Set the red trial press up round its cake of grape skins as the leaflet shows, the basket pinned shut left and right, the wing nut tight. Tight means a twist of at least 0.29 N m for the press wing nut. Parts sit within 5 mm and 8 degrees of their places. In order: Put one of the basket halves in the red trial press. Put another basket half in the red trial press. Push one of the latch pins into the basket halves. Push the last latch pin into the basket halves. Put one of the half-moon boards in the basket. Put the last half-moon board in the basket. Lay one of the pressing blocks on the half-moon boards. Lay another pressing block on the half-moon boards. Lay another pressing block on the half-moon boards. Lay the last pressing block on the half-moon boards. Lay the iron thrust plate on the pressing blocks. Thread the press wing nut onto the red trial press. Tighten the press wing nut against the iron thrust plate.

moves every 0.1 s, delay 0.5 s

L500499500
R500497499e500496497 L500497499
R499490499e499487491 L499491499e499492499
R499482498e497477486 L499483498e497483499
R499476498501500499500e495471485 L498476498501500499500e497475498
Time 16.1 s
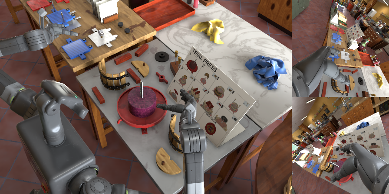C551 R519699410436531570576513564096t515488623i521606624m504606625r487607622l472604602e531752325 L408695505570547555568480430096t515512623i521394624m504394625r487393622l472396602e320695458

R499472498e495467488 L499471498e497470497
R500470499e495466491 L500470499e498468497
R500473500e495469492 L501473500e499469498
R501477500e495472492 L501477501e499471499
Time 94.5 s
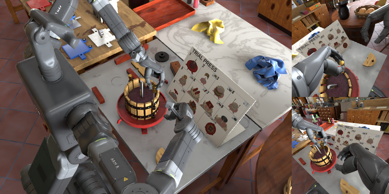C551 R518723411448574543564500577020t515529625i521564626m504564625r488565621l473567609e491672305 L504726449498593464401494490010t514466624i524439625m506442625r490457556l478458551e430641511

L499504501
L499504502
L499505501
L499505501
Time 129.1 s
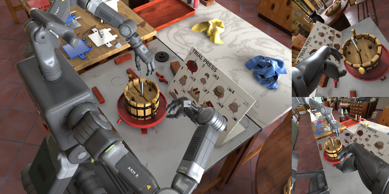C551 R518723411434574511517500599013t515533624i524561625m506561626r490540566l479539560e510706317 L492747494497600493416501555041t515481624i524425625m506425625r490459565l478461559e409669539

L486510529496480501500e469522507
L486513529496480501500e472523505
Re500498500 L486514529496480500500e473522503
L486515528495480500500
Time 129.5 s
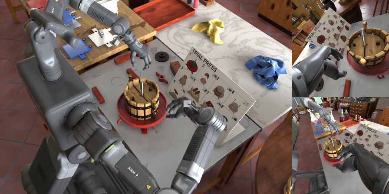C551 R518723411434574511517500599013t515533624i524561625m506561626r490540566l479539560e510706317 L487749505497599487405501530042t515482624i524425625m506425625r490460566l478460559e399672542

L486516527496480499500
L486519526496481499500
L486521525496480499500e480518500
Re500502500 L487522525495480499500e482520499
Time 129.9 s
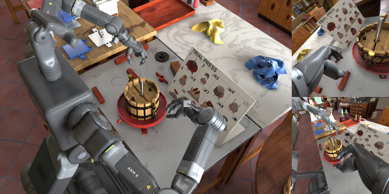C551 R518723411434574511517500599013t515533624i524561625m506561626r490540566l479539560e510706317 L482754516500598480400500504042t515482624i524425625m506425625r490460566l478460559e387679545

L488525523495480499500
L489528521496481498500
L492532516497483498500
L494532510498486499500
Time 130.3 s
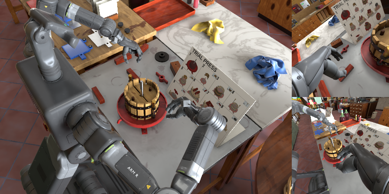C551 R518723411434574511517500599013t515533624i524561625m506561626r490540566l479539560e510706317 L477761526507597475403501477042t515482624i524425625m506425625r490460566l478460559e378685545

L498520505499492499500
L499509502
hold
hold
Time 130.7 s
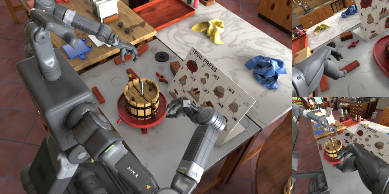C551 R518723411434574511517500599013t515533624i524561625m506561626r490540566l479539560e510706317 L472771535515595472412500453042t515482624i524425625m506425625r490460566l478460559e373693545

hold
hold
L500499500
L501499500
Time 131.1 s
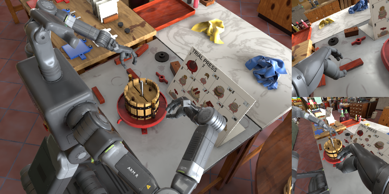C551 R518723411434574511517500599013t515533624i524561625m506561626r490540566l479539560e510706317 L472779537519594472417500444042t515482624i524425625m506425625r490460566l478460559e372698545

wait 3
L501510497
L501520495
L502525494499499501500
L502523496
L502519497
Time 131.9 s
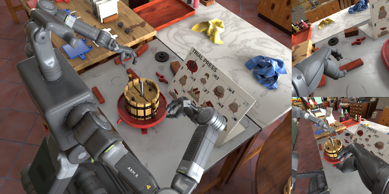C551 R518723411434574511517500599013t515533624i524561625m506561626r490540566l479539560e510706317 L472778537519594472417500444042t515482624i524425625m506425625r490460566l478460559e372698545

L501515497t500497500i500503500m500503500
L501509498t500494500i500505500m500505500
Li500505500m500505500
Lt500495500i500505500m500505500
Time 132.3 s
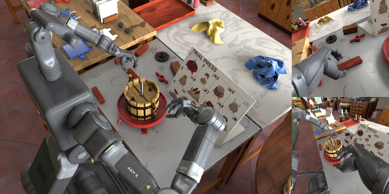C551 R518723411434574511517500599013t515533624i524561625m506561626r490540566l479539560e510706317 L473786535519594471417499444042t515482624i524425625m506425625r490460566l478460559e375701545

Lt500496500i500505500m500505500
L500500500t500496500i500505500m500505500
Lt500496500i500506500m500505500
Lt500499500i500501500m500501500
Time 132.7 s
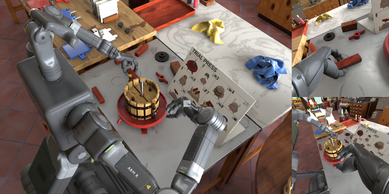C551 R518723411434574511517500599013t515533624i524561625m506561626r490540566l479539560e510706317 L473791534519594471417499444034t515478624i524429625m506428625r490460566l478460559e377705545

Lt500493498i499503499m500502499r500500499
Lt501487497i499505498m500504498r500500497l501500497
L499499500t501485496i499507498m500506497
Lr500500497
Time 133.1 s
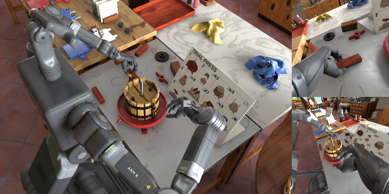C551 R518723411434574511517500599013t515533624i524561625m506561626r490540566l479539560e510706317 L473791534519594472417499444025t515474625i524434626m506434626r490460566l478460559e377706545

L500497500t501485496i499508498m499507498r500500497l501500498
L500494500l501500498
L500492500r500500497l500500498
L499489500e498491501
L499486500r500499497l500500498
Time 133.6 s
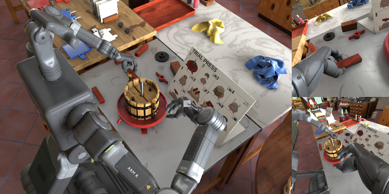C551 R518723411434574511517500599013t515533624i524561625m506561626r490540566l479539560e510706317 L473791534519594471417499444023t515473624i524435625m507434625r490460563l479460557e377706545

L500482501
L500483500
L500488500r500499499l500499499
hold
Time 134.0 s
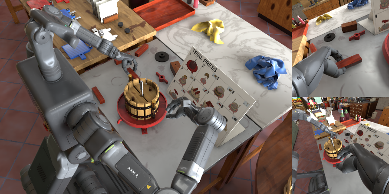C551 R518723411434574511517500599013t515533624i524561625m506561626r490540566l479539560e510706317 L473789534519594471417499443023t515473624i524435625m506435625r490460560l479460554e377705545

hold
Lr500499499l500499499
hold
hold
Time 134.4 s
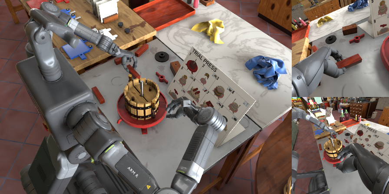C551 R518723411434574511517500599013t515533624i524561625m506561626r490540566l479539560e510706317 L473783534519594472417499444023t515473624i524435625m506435625r490459557l479460553e375701545

L500486498500503499500r499499499
L501472495500506499500
L503458491500510500500
L504453486500513501500e498471501
Re500498500 L506450481499516500500
L508450478499519500500e503475499
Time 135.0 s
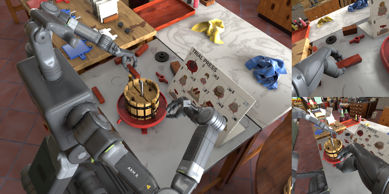C551 R518723411434574511517500599013t515533624i524561625m506561626r490540566l479539560e510706317 L473783534519594471417499444023t515473624i524435625m506435625r490458556l478459551e375701545

L509453476499520500500
L508458474499521500500
L508461473499521500500
L509464473500520500500
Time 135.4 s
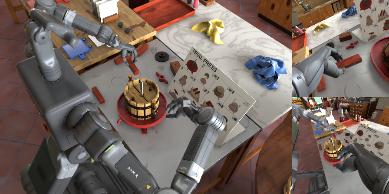C551 R518723411434574511517500599013t515533624i524561625m506561626r490540566l479539560e510706317 L474767530515594469410500456023t515473624i524435625m506435625r490457556l478458551e373693545

L510468472500520500500
L510471472499520500500
L509475471499520501500
L509478471499520501500
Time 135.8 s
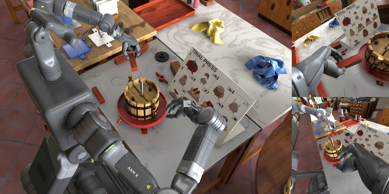C551 R518723411434574511517500599013t515533624i524561625m506561626r490540566l479539560e510706317 L477750521506594466402500481023t515473624i524435625m506435625r490457556l478458551e375685545

L509481471500520500500e528493499
L509483472499520500500e529494498
L509486472499520500500e530494497
L509489472499520500500e533499496
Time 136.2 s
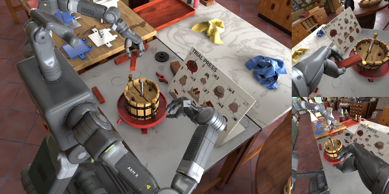C551 R518723411434574511517500599013t515533624i524561625m506561626r490540566l479539560e510706317 L481738510496594465400499508023t515473624i524435625m506435625r490457556l478458551e381682545

L509492472500520500500
L508495473500519500500
L507498474500519500500
L507501474499520500500
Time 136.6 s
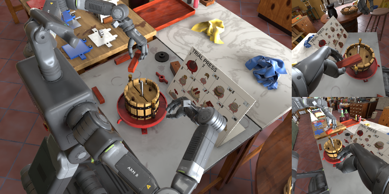C551 R518723411434574511517500599013t515533624i524561625m506561626r490540566l479539560e510706317 L484730498487594467406499535023t515473624i524435625m506435625r490457556l478458551e392680545

L507507476499520500500
L507513478500519501500
L505523483500515501500e526511491
L502532489500511500500e519514493
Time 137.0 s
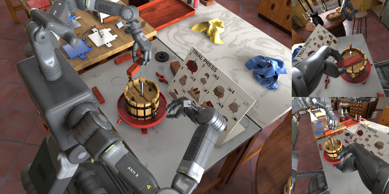C551 R518723411434574511517500599013t515533624i524561625m506561626r490540566l479539560e510706317 L487728488478593472419499558023t515473624i524435625m506435625r490457556l478458551e405679543

L500535496
L499529499
L498518500
hold
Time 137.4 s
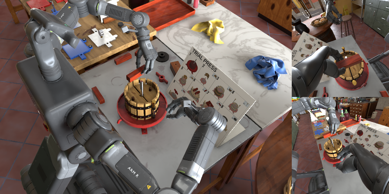C551 R518723411434574511517500599013t515533624i524561625m506561626r490540566l479539560e510706317 L490732479471593479437498578023t515473624i524435625m506435625r490457556l478458551e418683539

hold
hold
hold
hold
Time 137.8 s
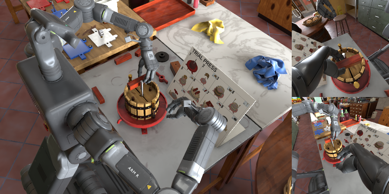C551 R518723411434574511517500599013t515533624i524561625m506561626r490540566l479539560e510706317 L491744477469593480442498582023t515473624i524435625m506435625r490457556l478458551e423689538

hold
L498501500499500499500
L498503501498499498500
L498507501
L498510501
L499513501
L499515501
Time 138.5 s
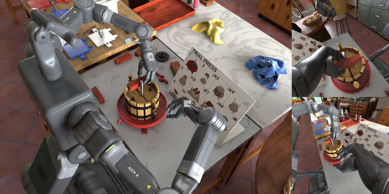C551 R518723411434574511517500599013t515533624i524561625m506561626r490540566l479539560e510706317 L491745477469593480442498582023t515473624i524435625m506435625r490457556l478458551e423690538

L499515500
L499515500e502505499
L499513500
L498510501
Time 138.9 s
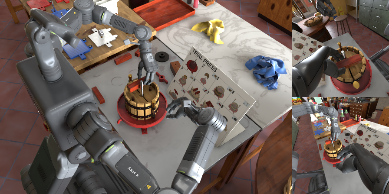C551 R518723411434574511517500599013t515533624i524561625m506561626r490540566l479539560e510706317 L491747477471593478441501581023t515473624i524435625m506435625r490457556l478458551e422692538

L498506501
L499504501
hold
hold
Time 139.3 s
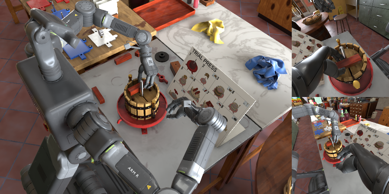C551 R518723411434574511517500599013t515533624i524561625m506561626r490540566l479539560e510706317 L491754477471593478441500581023t515473624i524435625m506435625r490457556l478458551e423695538

L498499500
hold
hold
hold
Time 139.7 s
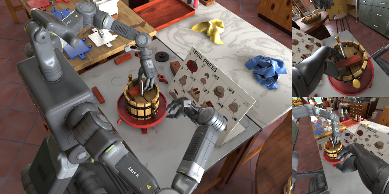C551 R518723411434574511517500599013t515533624i524561625m506561626r490540566l479539560e510706317 L491757477471593479441501581023t515473624i524435625m506435625r490457556l478458551e423697538

hold
hold
L498499501
hold
hold
L498499500
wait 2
Lt501492498i499504499m500503499
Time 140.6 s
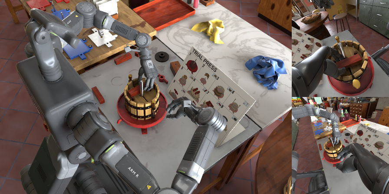C551 R518723411434574511517500599013t515533624i524561625m506561626r490540566l479539560e510706317 L491757477471593479441500581023t515473624i524435625m506435625r490457556l478458551e423697538

Lt500501500i500501500m500501500
Li500499500m500499500
Lt500501500i500498500m500498500
hold
L499497500
L499485500
L499470500
L499456500e498475501
L498449501
L494451509502500498500i500499500r500500501
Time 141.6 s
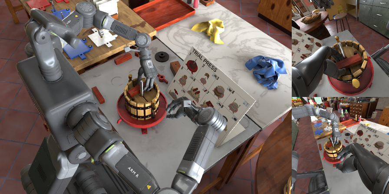C551 R518723411434574511517500599013t515533624i524561625m506561626r490540566l479539560e510706317 L490757477471593479441500581027t515475625i523434626m506433625r490457556l478458551e422697538

L489459519503500496500t500502500i500497500m500497500r500503503l500500503
L483480535504500494500t500507500i500492500m500492500r500502506l500501503
L478501546505501493500t500506500r500501504l501502506e463500512
L475517552506501493500r500500506l501501503e459506512
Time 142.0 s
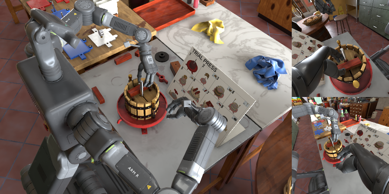C551 R518723411434574511517500599013t515533624i524561625m506561626r490540566l479539560e510706317 L490748477471593478441501581027t515475624i523433626m506433626r490457556l478458551e422692538

L475521551506501493500l500500503e460507510
R499499500 L476523549505500493500r500499503l500500502
L477523550505500493500r500500502
L477524549505501494500
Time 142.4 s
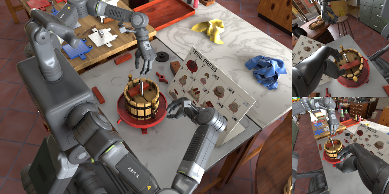C551 R518723411434574511517500599013t515533624i524561625m506561626r490540566l479539560e510706317 L487733484476595482441501581033t515478624i524429626m506429626r490460559l478459553e415685541

L477526550505501494500l501500501e469512502
L477526549505501494500e470509500
L477527550505500493500l501501501e471509499
L477526549505500493500e476509499
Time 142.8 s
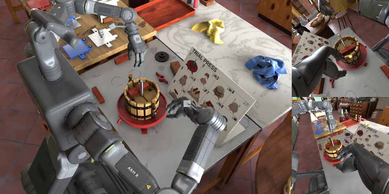C551 R518723411434574511517500599013t515533624i524561625m506561626r490540566l479539560e510706317 L479740504485598489442500581042t515481624i524425626m506425626r490460565l478460558e399688545

L477529548505500494500e478512498
L478527548505501493500e482511498
L479528547506501493500e487509498
L479531545506500493500e489510498
